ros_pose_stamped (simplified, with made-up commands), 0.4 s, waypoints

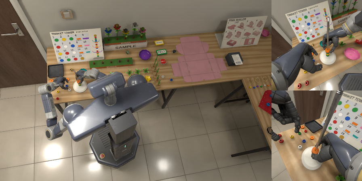R 486 84 107, -7 42 -91, 99 17 0, 16, tips 16 24 125, 15 66 126, 6 44 67, -10 41 60, -22 40 54. L 459 181 173, -18 -39 -91, -91 42 0, 25, tips 15 -19 124, 15 -74 125, 6 -44 74, -10 -40 66, -21 -39 59. Base. Camera -352 165 1685, 31 -27 -91, -50 -86 8
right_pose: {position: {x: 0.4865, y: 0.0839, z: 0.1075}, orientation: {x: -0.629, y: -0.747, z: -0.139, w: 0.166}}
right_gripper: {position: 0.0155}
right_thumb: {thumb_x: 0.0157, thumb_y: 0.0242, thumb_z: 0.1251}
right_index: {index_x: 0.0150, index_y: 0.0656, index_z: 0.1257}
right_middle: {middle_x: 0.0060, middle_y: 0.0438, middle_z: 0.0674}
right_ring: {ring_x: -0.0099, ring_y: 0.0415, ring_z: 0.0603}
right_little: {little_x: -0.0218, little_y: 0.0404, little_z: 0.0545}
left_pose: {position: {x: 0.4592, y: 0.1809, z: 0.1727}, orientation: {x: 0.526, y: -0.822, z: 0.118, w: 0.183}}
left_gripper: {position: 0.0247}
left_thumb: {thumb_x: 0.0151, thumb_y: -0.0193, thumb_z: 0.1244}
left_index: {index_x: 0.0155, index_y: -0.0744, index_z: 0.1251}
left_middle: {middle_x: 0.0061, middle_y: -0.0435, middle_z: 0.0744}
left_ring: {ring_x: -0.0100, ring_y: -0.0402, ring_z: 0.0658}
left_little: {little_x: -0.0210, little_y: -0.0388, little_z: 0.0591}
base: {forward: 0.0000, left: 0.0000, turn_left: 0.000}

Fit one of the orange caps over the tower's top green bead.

right_pose: {position: {x: 0.4858, y: 0.0841, z: 0.0923}, orientation: {x: -0.629, y: -0.746, z: -0.140, w: 0.165}}
right_gripper: {position: 0.0000}
right_thumb: {thumb_x: 0.0177, thumb_y: 0.0322, thumb_z: 0.1231}
right_index: {index_x: 0.0159, index_y: 0.0586, index_z: 0.1240}
right_middle: {middle_x: 0.0059, middle_y: 0.0439, middle_z: 0.0676}
right_ring: {ring_x: -0.0100, ring_y: 0.0415, ring_z: 0.0603}
right_little: {little_x: -0.0215, little_y: 0.0405, little_z: 0.0545}
left_pose: {position: {x: 0.4592, y: 0.1808, z: 0.1729}, orientation: {x: 0.526, y: -0.822, z: 0.118, w: 0.183}}
left_thumb: {thumb_x: 0.0150, thumb_y: -0.0194, thumb_z: 0.1244}
left_index: {index_x: 0.0154, index_y: -0.0734, index_z: 0.1253}
left_middle: {middle_x: 0.0061, middle_y: -0.0436, middle_z: 0.0746}
left_ring: {ring_x: -0.0101, ring_y: -0.0402, ring_z: 0.0657}
left_little: {little_x: -0.0213, little_y: -0.0389, little_z: 0.0588}
base: {forward: 0.0000, left: -0.0001, turn_left: 0.000}
